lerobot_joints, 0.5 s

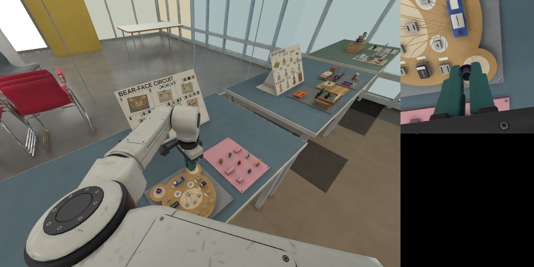R joints -39 77 100 86 -78 -80 41, 820 -63 78, -1 0 -100, 100 0 -1, 12. Torso joints 456. Base. Camera 507 142 584, 57 -47 -67, -63 -78 0
{"j1.pos": -39.3, "j2.pos": 77.3, "j3.pos": 99.8, "j4.pos": 86.4, "j5.pos": -78.0, "j6.pos": -80.0, "j7.pos": 40.6, "grip.pos": 13, "t1.pos": 456.5, "forward.pos": 0.0, "left.pos": 0.0, "turn_left.pos": 0.0}

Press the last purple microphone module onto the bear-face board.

{"j1.pos": -35.6, "j2.pos": 75.0, "j3.pos": 99.9, "j4.pos": 81.9, "j5.pos": -76.4, "j6.pos": -78.5, "j7.pos": 41.0, "grip.pos": 1, "t1.pos": 456.5, "forward.pos": 0.0, "left.pos": 0.0, "turn_left.pos": 0.0}
